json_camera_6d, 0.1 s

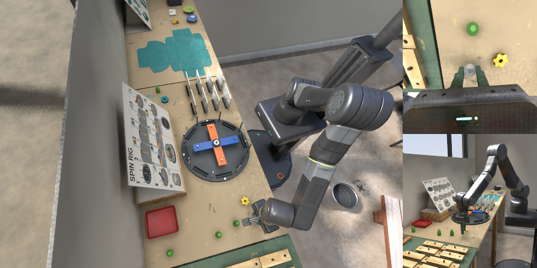R 235 354 802, -2 47 88, -36 -82 43, 27. Base. Camera 917, 2 -47 -88
{"arm": {"position": [0.235, 0.354, 0.802], "rotation": [-0.931, 0.311, -0.190, -0.363, -0.824, 0.434], "gripper": 0.027}, "base": [0.000, 0.000, 0.000]}

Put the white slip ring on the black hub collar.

{"arm": {"position": [0.217, 0.305, 0.798], "rotation": [-0.931, 0.311, -0.189, -0.364, -0.825, 0.433], "gripper": 0.017}, "base": [0.000, 0.000, 0.000]}
